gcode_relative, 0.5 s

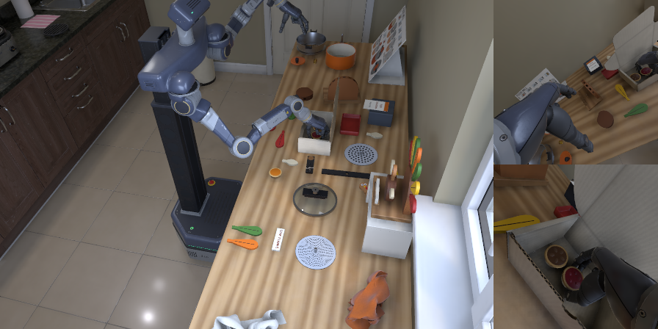R 583 52 22, -1 0 -100, 94 34 -1, 43, tips 15 16 125, 24 75 126, 6 74 125, -10 40 64, -22 40 58. L 413 375 381, 0 0 -100, -100 0 0, 96, tips 15 12 123, 24 -105 124, 6 -106 125, -10 -40 66, -22 -39 60. Base. Camera 732 -1437 1279, -24 68 -69, 96 25 -8

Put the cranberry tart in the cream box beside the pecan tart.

T1 G91 G1 X0.1 Y0.3 Z-2.8 A0.0 B0.0 C0.0 S42.2
T1 M100 (thumb) -1.2 -3.4 0.3
T1 M100 (middle) 0.1 2.2 1.5
